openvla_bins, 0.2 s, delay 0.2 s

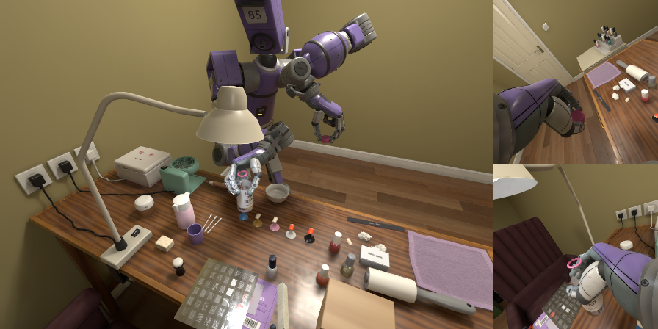R -10 73 612, -5 90 -43, -100 -6 0, 19, tips 17 28 122, 24 60 123, 9 65 123, -11 44 55. L 252 -86 725, 8 85 52, -95 -10 31, 20, tips 15 -29 124, 24 -64 126, 5 -63 124, -10 -43 56. Camera 590, -2 -85 -53

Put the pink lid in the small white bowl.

96 140 113 129 143 139 11 128 128 128 128 128 128 128 128 128 128 128 128 112 134 134 127 167 151 13 128 128 128 128 128 128 128 128 128 128 128 128
